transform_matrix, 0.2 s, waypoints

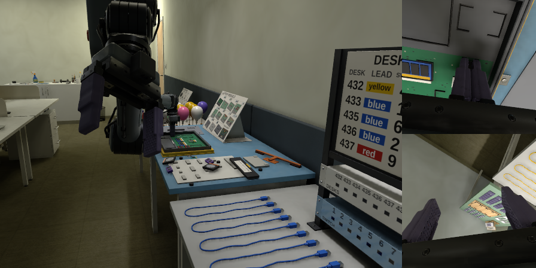R -13 -706 388, -10 -67 -74, 75 43 -49, 94. L 296 643 35, 0 0 -100, 0 100 0, 5. Base. Camera -19 -1100 490, 27 93 -25, 96 -27 1
right matrix: -0.648 0.755 -0.102 -0.013 0.608 0.432 -0.666 -0.706 -0.459 -0.493 -0.739 0.388; gripper: 0.094
left matrix: -1.000 0.002 0.002 0.296 0.002 1.000 -0.003 0.643 -0.002 -0.003 -1.000 0.035; gripper: 0.005
base: 0.000 0.000 0.000

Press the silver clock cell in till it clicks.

right matrix: -0.648 0.755 -0.102 -0.014 0.608 0.432 -0.666 -0.706 -0.459 -0.494 -0.739 0.389
left matrix: -1.000 0.002 0.002 0.296 0.002 1.000 0.001 0.642 -0.002 0.001 -1.000 0.030; gripper: 0.007
